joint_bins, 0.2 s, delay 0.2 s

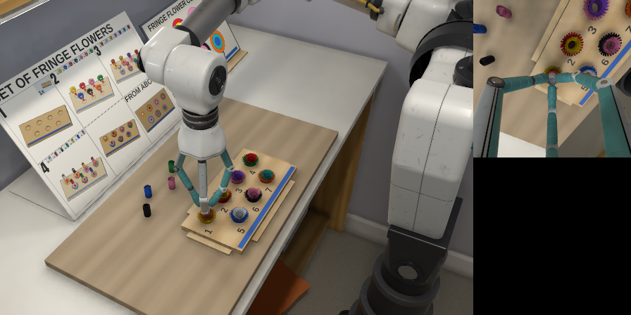R joints 103 11 -101 103 -84 79 88, 385 104 77, 0 0 -100, -100 -4 0, 11, tips 0 -12 199, 11 6 199, -10 6 199. Torso joints 314. Base. Camera 10 626 756, 38 -65 -66, -86 -51 0

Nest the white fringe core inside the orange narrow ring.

128 128 128 128 128 128 128 0 128 128 128 128 128 128 128 128 128 128 128 128 128
